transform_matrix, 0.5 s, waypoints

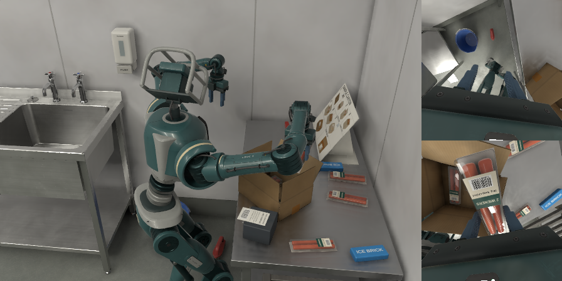R 476 -202 269, 5 -3 -100, 63 -78 6, 50. L 345 352 292, -3 1 -100, 48 -88 -2, 59. Base. Camera -347 -1353 1174, 31 80 -52, 93 -37 -2
right matrix: 0.778 0.626 0.048 0.476 0.628 -0.778 -0.034 -0.202 0.016 0.056 -0.998 0.269; gripper: 0.050
left matrix: 0.878 0.479 -0.026 0.345 0.479 -0.878 0.008 0.352 -0.019 -0.019 -1.000 0.292; gripper: 0.059
base: 0.000 0.000 0.000

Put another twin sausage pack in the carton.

right matrix: 0.973 0.229 0.014 0.414 0.229 -0.973 -0.002 -0.115 0.014 0.005 -1.000 0.229; gripper: 0.042
